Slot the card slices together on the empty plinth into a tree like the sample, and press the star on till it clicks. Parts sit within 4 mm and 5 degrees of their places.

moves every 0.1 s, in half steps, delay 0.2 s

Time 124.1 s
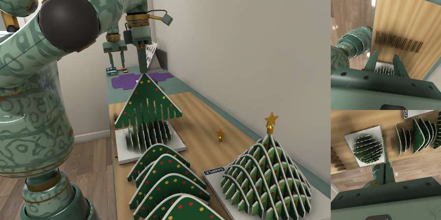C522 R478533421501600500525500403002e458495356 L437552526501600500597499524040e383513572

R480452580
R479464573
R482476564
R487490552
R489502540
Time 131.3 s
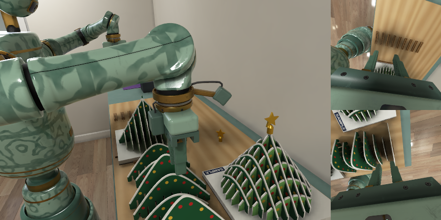C522 R500572335500600501525501403024e431520313 L437551526501600500597499524040e383513572

R504528489
R502518497
R500508500
hold
hold
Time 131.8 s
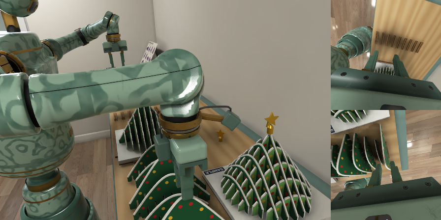C522 R501577332501600500525500403024e430522313 L437551526501600500597499524040e383513572

hold
R499508497
R500518496
R500520496
R499518497
R498512499498500499500
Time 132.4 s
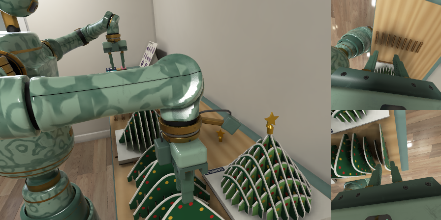C522 R501580332501600500525500403024e430522313 L437551526501600500597499524040e383513572

hold
hold
R500500500
R500500500500500500476
hold
hold
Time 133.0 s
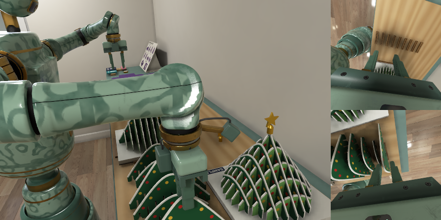C522 R501582332501600499525499403024e430523313 L437551526501600500597499524040e383513572

hold
R497492501
R499476502
R498454503
R497434510
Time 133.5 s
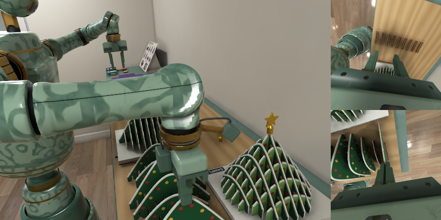C522 R501581332501600499525499403002e430522313 L437552526501600500597499524040e383513572

R493420524
R490414542e509470508 Le498500499
R484416560501500503500
R479422573
R477434581
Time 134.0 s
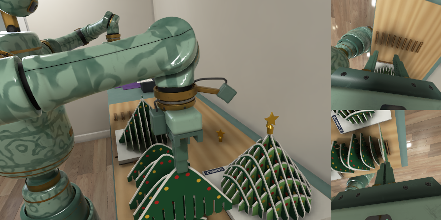C522 R499559341501600499525499403002e432516314 L437551526501600500597499524040e383513572

R477440590
R476448595
R475454596
R474458598e528470532
R473462600e531468538
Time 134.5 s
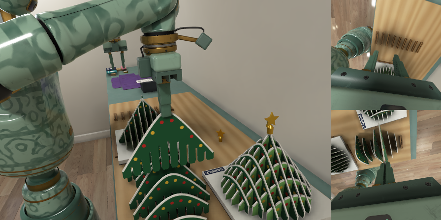C522 R493545362501600499525499403002e439509321 L437552526501600500597499524040e383513572

R473468600
R474470603
R472472602
R472474602
R473478604
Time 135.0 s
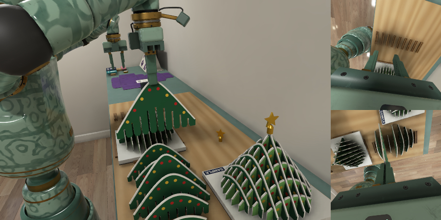C522 R485535393500600500525499403002e449501334 L437551526501600500597499524040e383514572

R472480606
R473482604
R473486604
R474490603
R476496599
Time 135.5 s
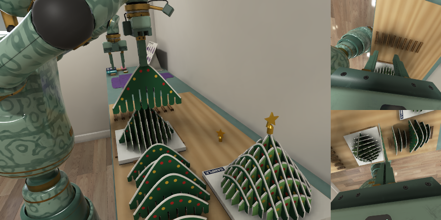C522 R479530419500600500525500403002e459496355 L437552526501600500597499524040e383514572

R478506588
R482516573
R488526550
R492534530
R497534514
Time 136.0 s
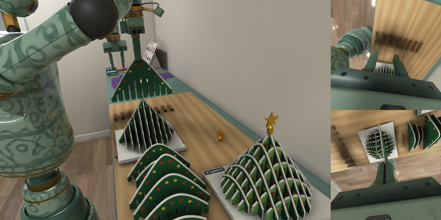C522 R473532442500600500525500403002e463497373 L437552526501600500597499524040e383514572

R498524503
R498514499
hold
hold
hold
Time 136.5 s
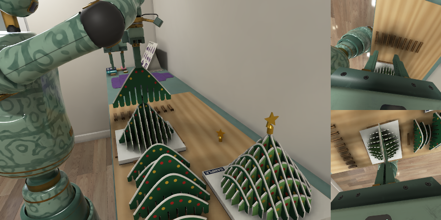C522 R472539445500600501525501403002e465501375 L437551526501600500597499524040e383514572

R500506500498500499500
R500518500
R500530500
R501538498
R499542497
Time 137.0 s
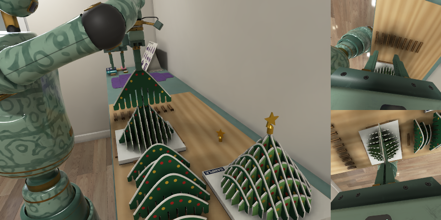C522 R472542445500600500525500403002e465503375 L437552526501600500597499524040e383514572

R498544499
R497546501
R498544499
R500536500501500498500
R500528500
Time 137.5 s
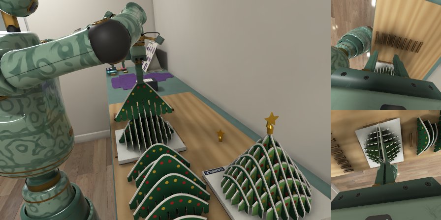C522 R472555445500600500525500403002e467511373 L437552526501600500597499524040e383514572

R498522499
R498520499e503520499
R500526500
R500534500
R498538499
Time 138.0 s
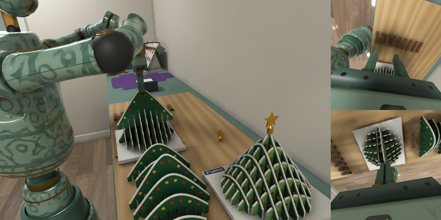C522 R472563445501600500525500403002e468516373 L437552526501600500597499524040e383514572

R498536499
R498526499
R500516500
R500508500
hold
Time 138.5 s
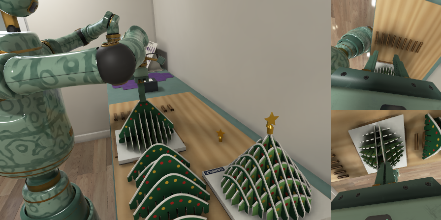C522 R472570445501600500525500403002e468521373 L437552526501600500597499524040e383514572

R498498499
hold
hold
R500498500500500500510
R500500500500500500505
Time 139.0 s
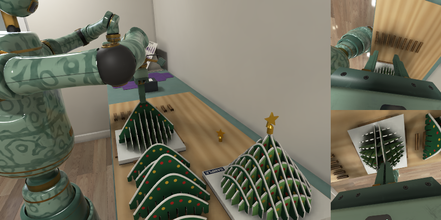C522 R472571445501600500525500403003e468522372 L437552526501600500597499524040e383514572

R498494499
R498480499
R500468496
R502462488
R507462472
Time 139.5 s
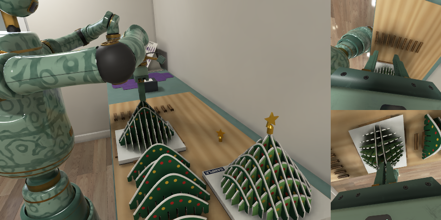C522 R472567445501600500525500403005e468519372 L437552526501600500597499524040e383514572

R513466448
R519476426
R522486409
R523494398
R525500395
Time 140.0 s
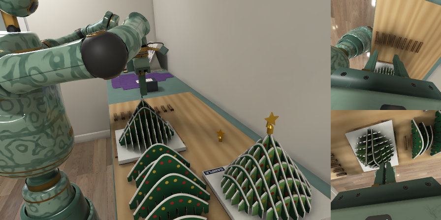C522 R477559426501600501525500403005e465514358 L437552526501600500597499524040e383514572

R525506395
R524510396
R526512397499500502519
R526516397
R526520397
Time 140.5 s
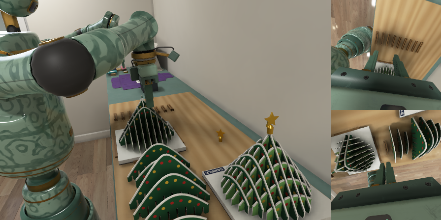C522 R484561401501600501525500403022e453516335 L437551526501600500597499524040e383514572

R524524401
R523530407
R519536421
R514540439
R510540462
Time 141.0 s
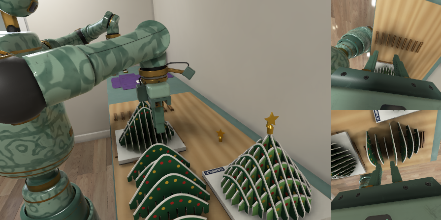C522 R490569375500600500525500403024e441520321 L437551526501600500597499524040e383514572

R505534480
R501524494
R498516499
R500506500
hold
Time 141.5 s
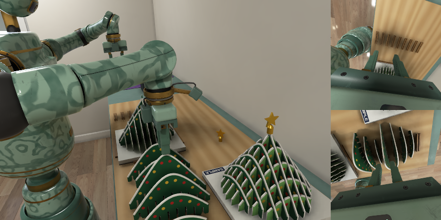C522 R492577369500600500525500403024e439523319 L437551526501600500597499524040e383514572

hold
R498508499
R499518497
R500520496
R499516497
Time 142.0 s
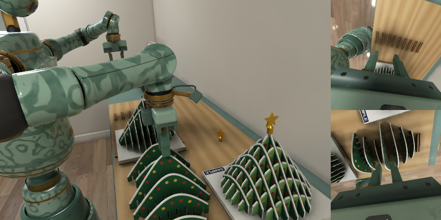C522 R492580369500600500525500403024e439523319 L437551526501600500597499524040e383514572

R498512499
R500506500
hold
hold
R498500499498500499476
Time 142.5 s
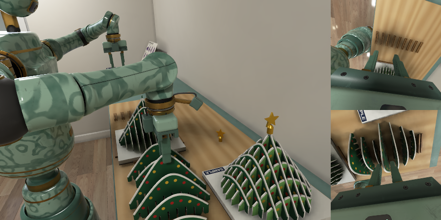C522 R492582369500600500525500403024e439524319 L437552526501600500597499524040e383514572

hold
hold
R500498500
R500496500
R500484500
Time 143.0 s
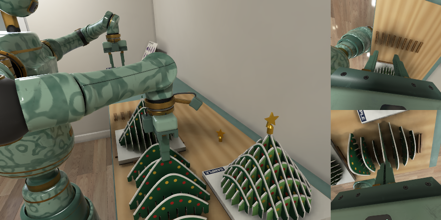C522 R492583369501600499525499403002e439524319 L437552526501600500597499524040e383514572

R499470502
R496452511
R492436523
R488428541
R485426558502500501500
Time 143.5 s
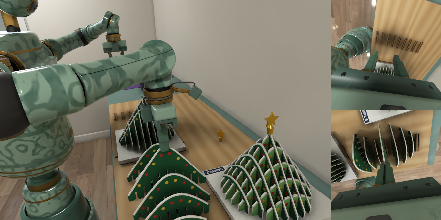C522 R491573371501600499525499403002e440521319 L437551526501600500597499524040e383514572

R481426570
R480432576
R478436579
R479438582
R478442584
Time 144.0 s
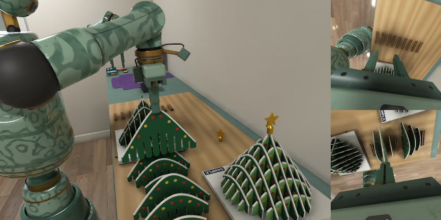C522 R486553390501600500525499403002e449513329 L437552526501600500597499524040e383514572

R477444586
R477446586
R476448587
R478450588
R477452590
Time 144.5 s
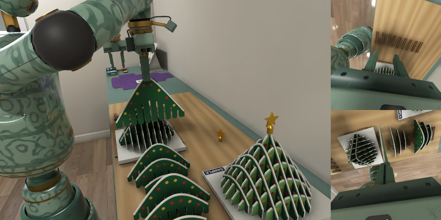C522 R480537416501600500525500403002e458504347 L437552526501600500597499524040e383514572

R476456592
R476460592
R477470590
R477480586
R481492574
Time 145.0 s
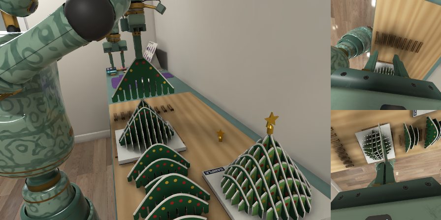C522 R474527439500600500525500403002e462495371 L437552526501600500597499524040e383514572

R483506562
R487524548
R490536534
R494542519
R497542510
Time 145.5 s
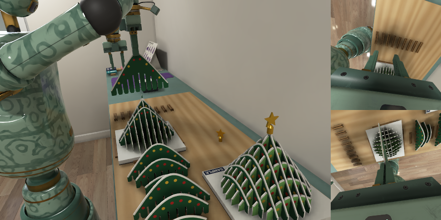C522 R470531455500600500525500403002e463496385 L437552526501600500597499524040e383514572

R499532502
R498520499
R498508499
hold
hold
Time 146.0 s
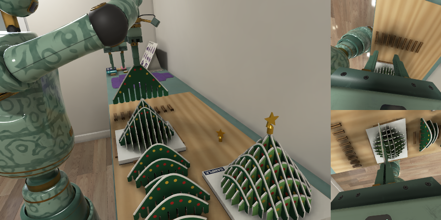C522 R469539456500600500525500403002e465501385 L437551526501600500597499524040e383514572

R499508497
R499516497498500499500
R498528499
R499536502
R500544500
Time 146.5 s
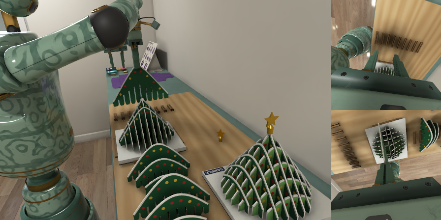C522 R469543456501600500525499403002e466503385 L437552526501600500597499524040e383514572

R499546497
R498546499
R498544499
R498536499
R498528499e504528500
